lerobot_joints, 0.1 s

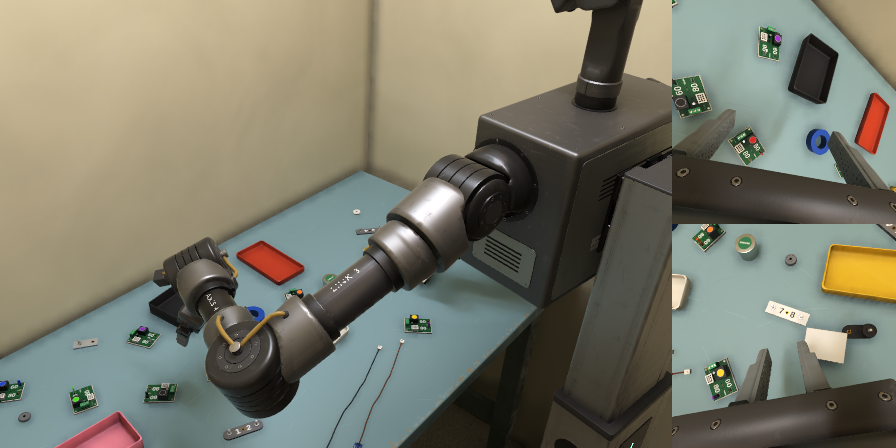R joints 9 12 -58 125 16 -91 10, 373 -5 81, 43 31 -85, 59 -81 0, 32. L joints -1 66 0 108 -59 -24 -57, 479 513 127, 55 -8 -83, 38 -86 34, 110. Torso joints 813. Base. Camera -436 889 954, 66 -52 -54, -61 -79 1
{"right_j1.pos": 8.7, "right_j2.pos": 11.7, "right_j3.pos": -58.2, "right_j4.pos": 125.5, "right_j5.pos": 16.2, "right_j6.pos": -91.0, "right_j7.pos": 9.5, "right_grip.pos": 29, "left_j1.pos": -1.2, "left_j2.pos": 66.5, "left_j3.pos": -0.3, "left_j4.pos": 107.9, "left_j5.pos": -59.1, "left_j6.pos": -24.4, "left_j7.pos": -57.3, "left_grip.pos": 100, "t1.pos": 813.4, "forward.pos": 0.0, "left.pos": 0.0, "turn_left.pos": 0.0}

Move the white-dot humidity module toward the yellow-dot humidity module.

{"right_j1.pos": 13.9, "right_j2.pos": 13.9, "right_j3.pos": -62.7, "right_j4.pos": 123.8, "right_j5.pos": 14.8, "right_j6.pos": -95.3, "right_j7.pos": 22.7, "right_grip.pos": 65, "left_j1.pos": -1.4, "left_j2.pos": 66.5, "left_j3.pos": -0.2, "left_j4.pos": 107.9, "left_j5.pos": -59.0, "left_j6.pos": -24.3, "left_j7.pos": -57.4, "left_grip.pos": 100, "t1.pos": 813.4, "forward.pos": -0.1, "left.pos": 0.0, "turn_left.pos": 0.0}
